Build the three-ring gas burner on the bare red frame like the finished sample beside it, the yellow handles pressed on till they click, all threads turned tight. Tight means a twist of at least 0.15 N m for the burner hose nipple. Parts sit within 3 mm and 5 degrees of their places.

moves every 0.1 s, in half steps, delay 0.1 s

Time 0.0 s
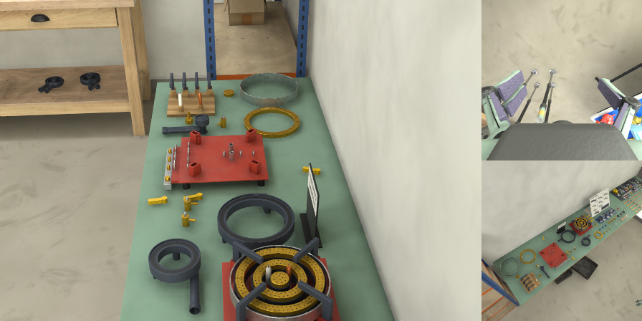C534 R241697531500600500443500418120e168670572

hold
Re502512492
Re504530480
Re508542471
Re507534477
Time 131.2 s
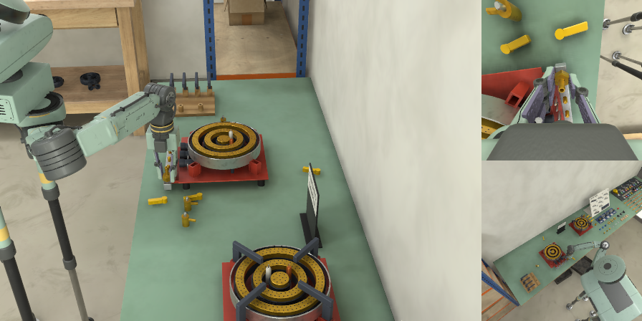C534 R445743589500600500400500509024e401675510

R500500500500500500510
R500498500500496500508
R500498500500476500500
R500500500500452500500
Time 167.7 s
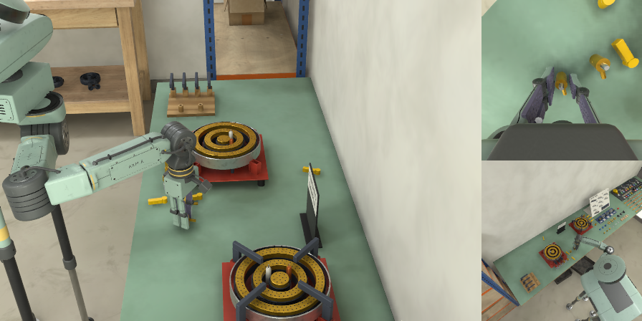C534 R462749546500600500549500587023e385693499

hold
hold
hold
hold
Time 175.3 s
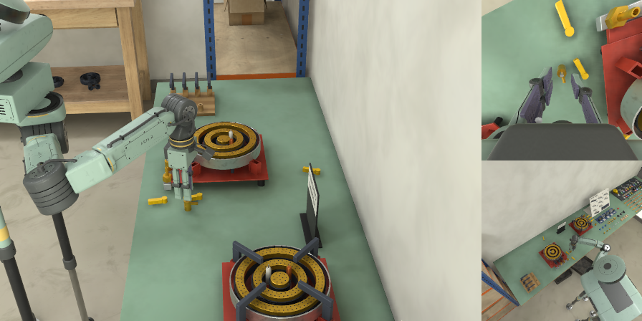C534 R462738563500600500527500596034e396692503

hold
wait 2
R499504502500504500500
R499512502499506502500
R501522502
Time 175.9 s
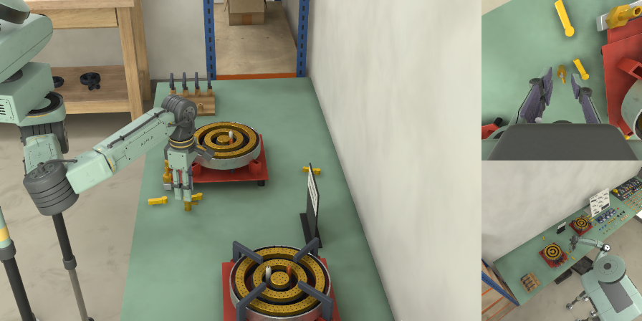C534 R462739563501600500528500596034e396692503

R502532501502502501500
R500538500
R498538499e497514497
R500526500
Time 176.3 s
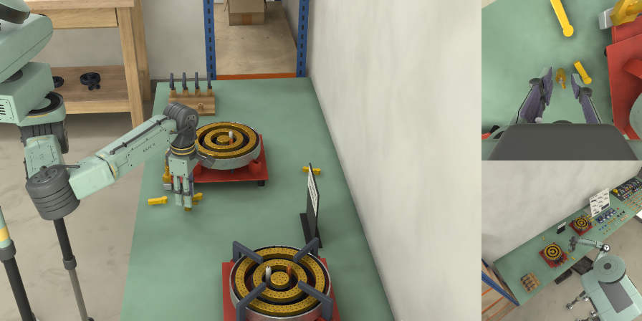C534 R462745563500600501530500595034e396695502

R500516500
hold
hold
R500500500
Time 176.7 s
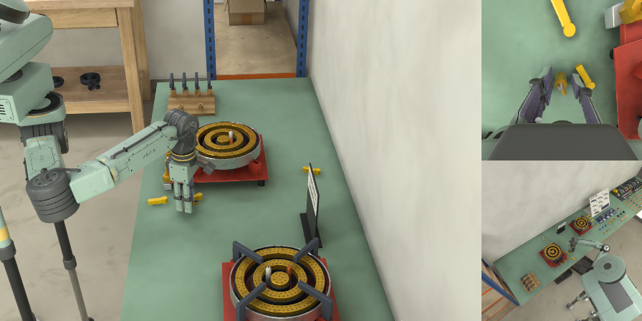C534 R462749563500600501530500595034e396697502

R500500500498500499466
hold
R500500500500500500500
hold
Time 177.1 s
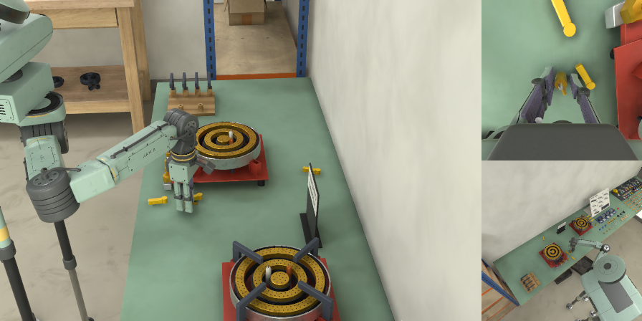C534 R462749563500600500530500595026e396696502

hold
hold
hold
hold
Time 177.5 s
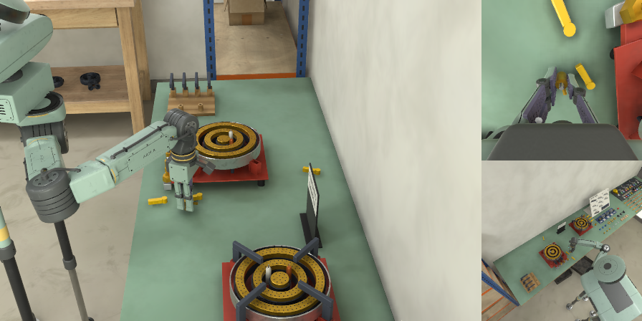C534 R462749563500600500530500595018e396696502

hold
hold
R500492500
R499482502
R497458512
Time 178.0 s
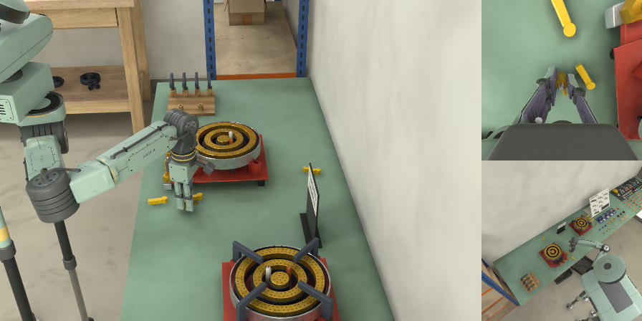C534 R462748563500600500530500595018e396696502

R492436527
R486422554500498500500e525450520
R476426581500496500500e539444530
R469442606500494500500e553448539
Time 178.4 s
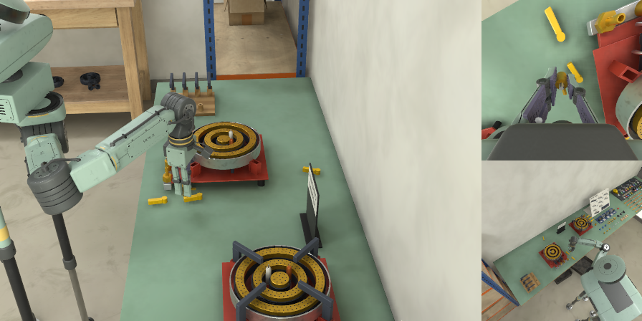C534 R460737569500600500530500595018e398690504

R466466617500494500500e564458546
R467486621501494502500e570462554
R467496620502494501500e569468558
R465500619502494501500e571470564
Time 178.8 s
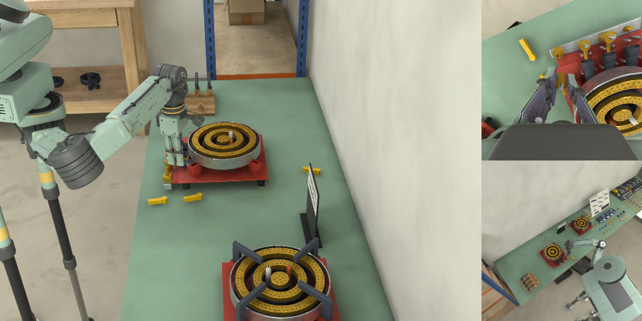C534 R453728592500600499526501597018e411680513

R465500621e574474574
R468500609502496501500e580502576
R472504594502496501500e573514571
R483516566502496501500e548510549
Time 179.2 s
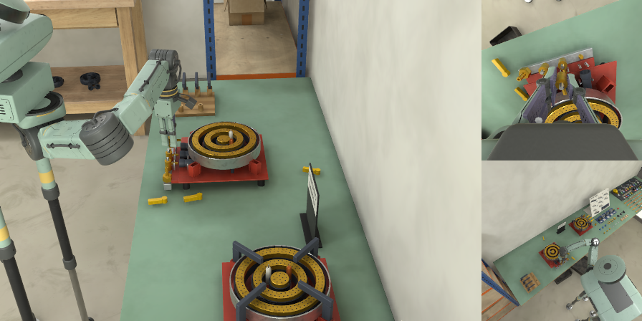C534 R446728616500600499523501597018e426676528

R491528537
R496530515
R499522504
R500512500
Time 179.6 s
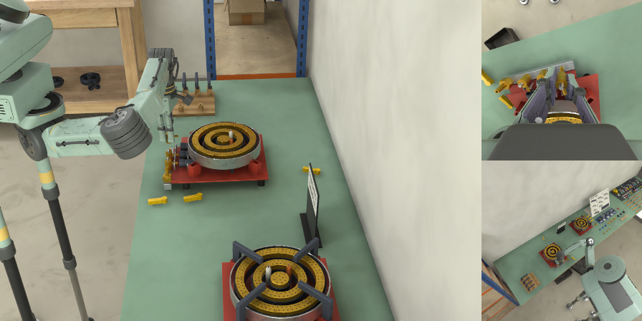C534 R443733625500600500521500598018e433678536

hold
hold
R500500500
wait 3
R500502500501498498500
R500506500
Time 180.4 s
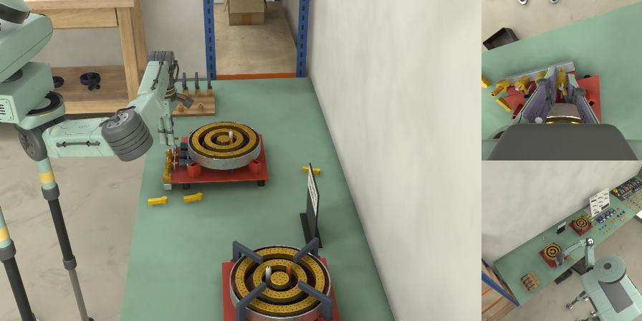C534 R443734626500600500521500598018e434678536

R500510500
R500510500
R500512500
R500512500
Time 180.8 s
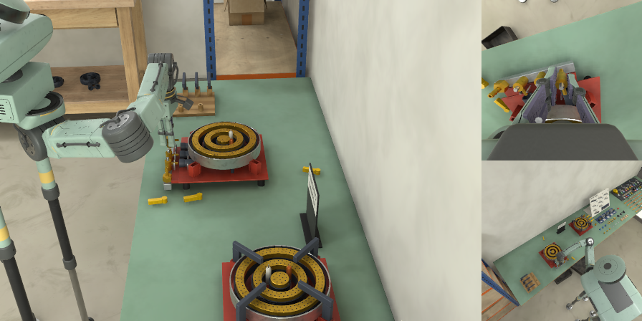C534 R443736626501600500520499598018e434679535

R500512500
R500510500
R500510500
R500510500
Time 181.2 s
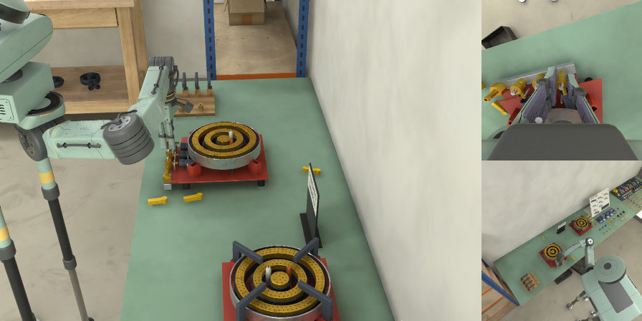C534 R443739626501600500520499598018e434681535

R500512500
R500514500
R500512500e499498502
R500510500
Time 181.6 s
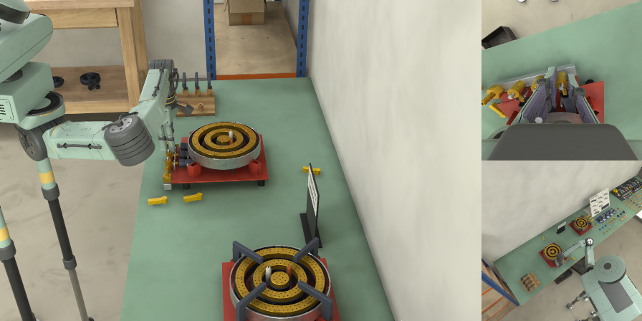C534 R443741625501600500520499598018e435682535

hold
hold
R500502500498500499510
R500502500498500499508
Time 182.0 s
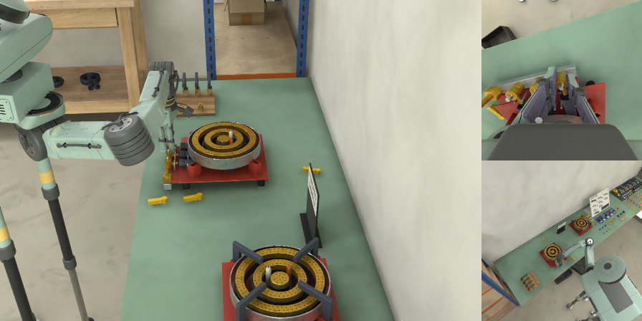C534 R443742625501600500520499598018e435682535

hold
hold
hold
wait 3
R500492500
